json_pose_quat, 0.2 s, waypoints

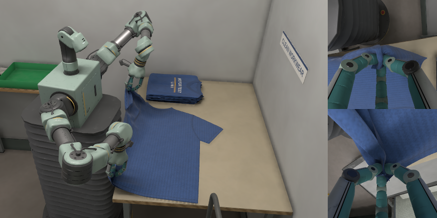R 292 -232 886, -15 -2 -99, 63 -77 -8, 3, tips 0 -8 147, 7 6 148, -11 4 147. L 224 232 1036, -30 -5 -95, -47 88 11, 4, tips 0 6 147, 10 -8 147, -8 -7 147. Base. Camera 680 -1142 1936, -16 80 -58, 97 22 4
{"right": {"position": [0.292, -0.232, 0.886], "rotation": [0.014, -0.939, -0.336, 0.077], "gripper": 0.003, "thumb": [0.000, -0.008, 0.147], "index": [0.007, 0.006, 0.148], "middle": [-0.011, 0.004, 0.147]}, "left": {"position": [0.224, 0.232, 1.036], "rotation": [0.155, 0.248, -0.956, -0.015], "gripper": 0.004, "thumb": [0.000, 0.006, 0.147], "index": [0.010, -0.008, 0.147], "middle": [-0.008, -0.007, 0.147]}, "base": [0.000, 0.000, 0.000]}

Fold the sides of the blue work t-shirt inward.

{"right": {"position": [0.280, -0.235, 0.868], "rotation": [0.018, -0.938, -0.331, 0.096], "gripper": 0.033, "thumb": [0.000, 0.019, 0.129], "index": [-0.026, -0.014, 0.117], "middle": [0.021, -0.013, 0.120]}, "left": {"gripper": 0.033, "thumb": [0.000, -0.023, 0.127], "index": [-0.021, 0.013, 0.119], "middle": [0.023, 0.013, 0.119]}}
